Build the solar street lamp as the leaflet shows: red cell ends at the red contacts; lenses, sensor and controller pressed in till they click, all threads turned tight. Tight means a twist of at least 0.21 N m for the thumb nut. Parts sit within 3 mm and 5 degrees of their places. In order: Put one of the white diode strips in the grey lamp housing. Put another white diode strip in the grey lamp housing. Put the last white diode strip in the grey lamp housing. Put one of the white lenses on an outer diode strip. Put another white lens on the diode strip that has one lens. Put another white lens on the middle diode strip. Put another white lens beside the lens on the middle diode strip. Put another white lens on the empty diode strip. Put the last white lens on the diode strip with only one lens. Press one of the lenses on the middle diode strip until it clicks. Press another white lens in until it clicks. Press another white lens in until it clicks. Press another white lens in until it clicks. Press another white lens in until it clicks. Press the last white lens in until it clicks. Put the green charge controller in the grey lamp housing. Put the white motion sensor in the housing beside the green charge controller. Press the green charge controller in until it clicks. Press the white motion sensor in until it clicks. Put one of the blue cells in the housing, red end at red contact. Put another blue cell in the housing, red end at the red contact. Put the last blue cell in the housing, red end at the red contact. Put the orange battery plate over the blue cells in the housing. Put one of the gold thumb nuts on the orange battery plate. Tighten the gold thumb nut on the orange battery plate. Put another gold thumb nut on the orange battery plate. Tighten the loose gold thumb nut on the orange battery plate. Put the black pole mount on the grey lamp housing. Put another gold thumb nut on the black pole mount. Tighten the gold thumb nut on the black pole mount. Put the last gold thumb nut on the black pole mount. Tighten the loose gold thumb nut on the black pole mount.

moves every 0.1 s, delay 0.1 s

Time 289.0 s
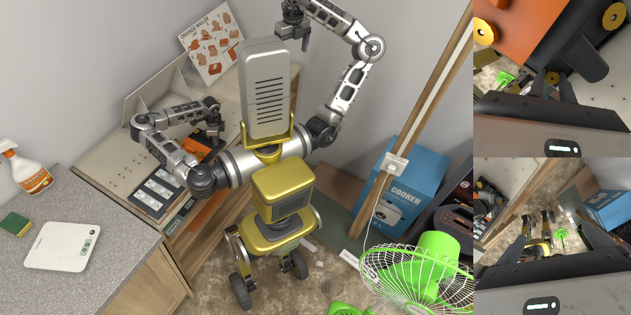C552 R539668495500600500590500543110e596647468 L463764478500600500533500594027e407693435

L500500500500560500500
L500500500500561500500
L500500500500561500500e500500500
L500500500500560500500
L500500500500560500500
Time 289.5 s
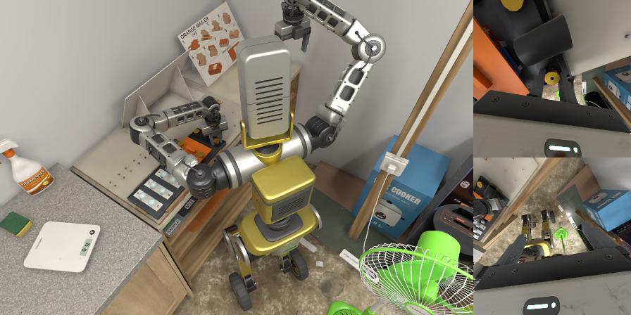C552 R539668495500600500590500543110e597647469 L463764478500600500600500500027e407694434

L500500500500560500500
L500500500500560500500
L500500500500561500500e500500500
L500500500500561500500
L500500500500560500500
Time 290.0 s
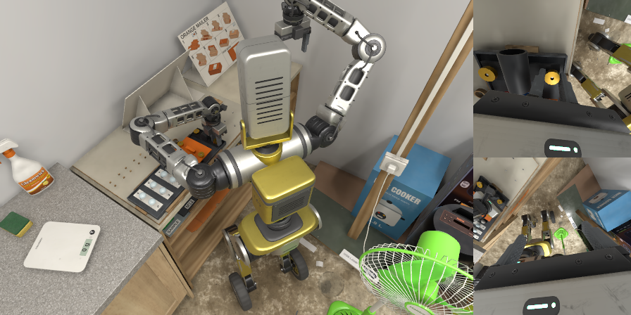C552 R539668495500600500590500543110e597647469 L463764478500600500553500415027e407695434

L501500500500560500500
L501500500500560500500
L501500500500560500500e500499500
L500500500500561500500
L500500500500561500500
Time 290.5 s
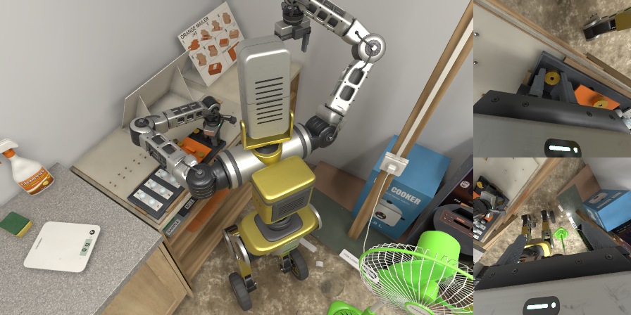C552 R539668495500600500590500543110e596648468 L463764478500600500447500415027e407696434

L500500500500560500500
L500500499500560500500
L500500499500560500500e499498499
L500500499500561500500
L500500499500561500500
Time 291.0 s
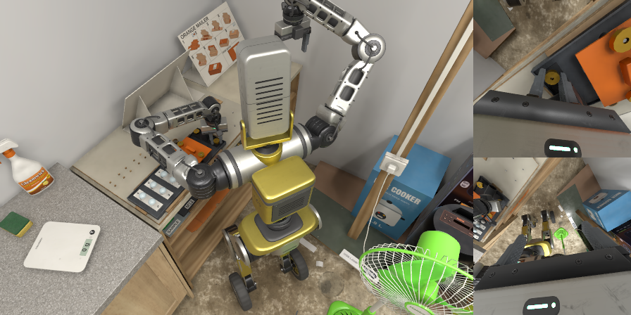C552 R539668495500600500590500543110e596648468 L463764478500600500401500511027e407697434

L500500499500556500500
L500500499500535500500
L500500499500513500500
hold
hold
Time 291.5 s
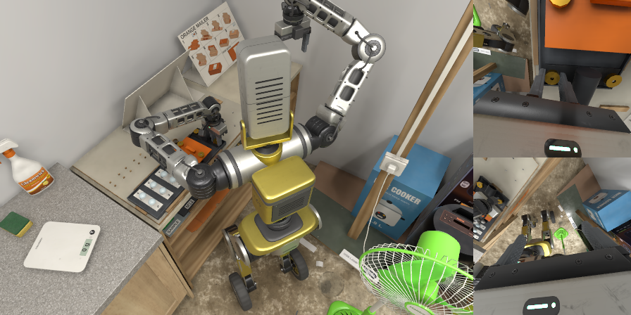C552 R539668495500600500590500543110e596648468 L463764478500600500428500569027e407697434

L500500499500475500510
L500500499500450500506e500498500
L500500500500440500500
L500500501500440500500
L500500501500440500500e500498500
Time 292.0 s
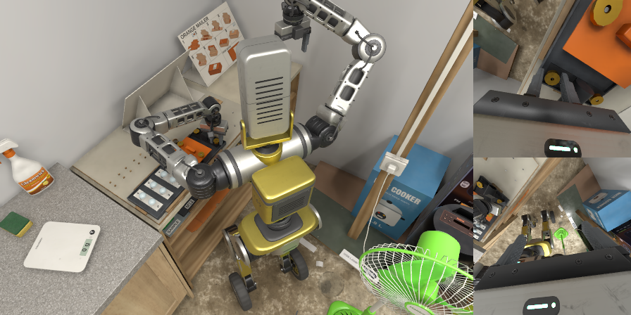C552 R539668495500600500590500543110e597647469 L463764478500600500400500507033e407697434

L500500500500439500500
L500500500500439500500
L500500500500440500500e499497499
L500500500500440500500
L500500500501440500500
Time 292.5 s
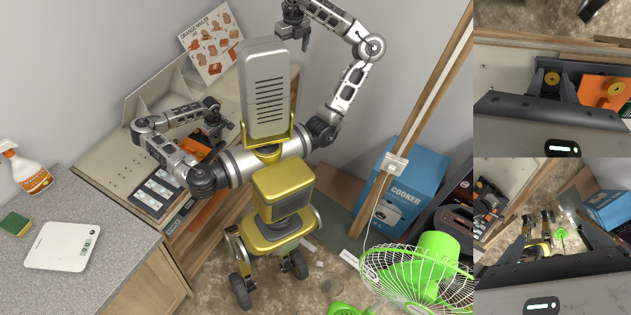C552 R539668495500600500590500543110e597647469 L463764478500600500451500413033e407696435

L500500500501440500500
L500500500500440500500e499497499
L500500500500439499500
L500500500500439500500
L500500500500440500500
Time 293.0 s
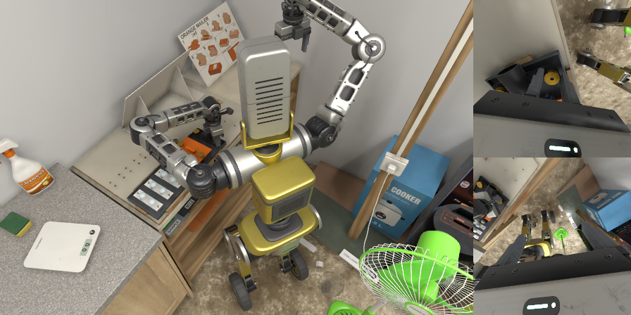C552 R539668495500600500590500543110e596648468 L463764478500600500566500425033e407695434

L500500500500440500500e502496501
L500500500500440500500
L500499500500440500500
L500500500500440500500
L500500500500440500500
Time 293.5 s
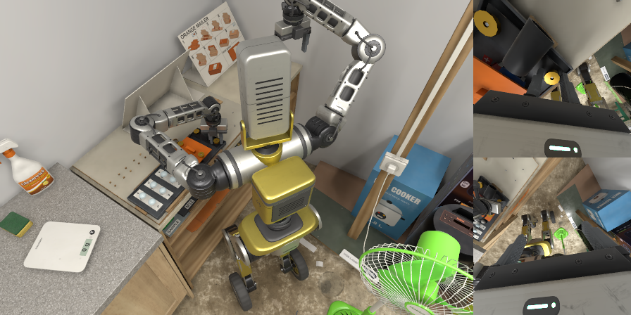C552 R539668495500600500590500543110e596648468 L463764478500600500599500516033e407694434

L500500500500440500500
L500500500500439500500e502495501
L500500500500439500500
L500500500500440500500
L500500500500440500500
